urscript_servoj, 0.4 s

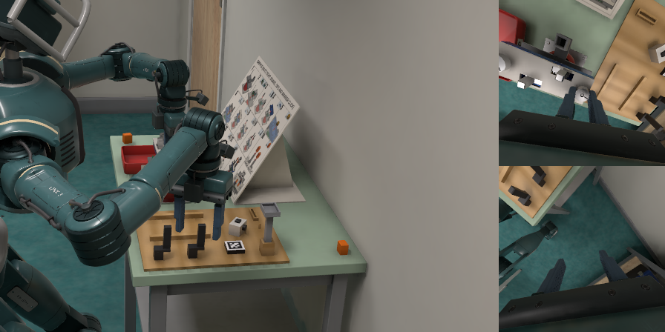R joints 98 70 -78 119 -77 106 -8, 367 -302 187, 0 0 -100, 86 -51 0, 64. L joints 86 47 -75 121 -86 102 -96, 376 166 130, 0 0 -100, 18 -98 0, 23. Torso joints 321. Base. Camera 125 -1615 930, 22 88 -41, 97 -21 7
servoj([1.7100, 1.2236, -1.3552, 2.0801, -1.3506, 1.8473, -0.1454]) # right
rq_move(108) # right
servoj([1.4974, 0.8205, -1.3097, 2.1070, -1.5074, 1.7756, -1.6769]) # left
rq_move(201) # left
set_torso([0.321])
set_base([0.000, 0.000, 0.0000])

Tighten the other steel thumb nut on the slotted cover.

servoj([1.7096, 1.2219, -1.3557, 2.0776, -1.3510, 1.8476, -0.1460]) # right
rq_move(109) # right
servoj([1.4858, 0.8190, -1.2963, 2.1011, -1.5223, 1.7882, -2.5294]) # left
rq_move(255) # left
set_base([0.000, 0.000, -0.0004])
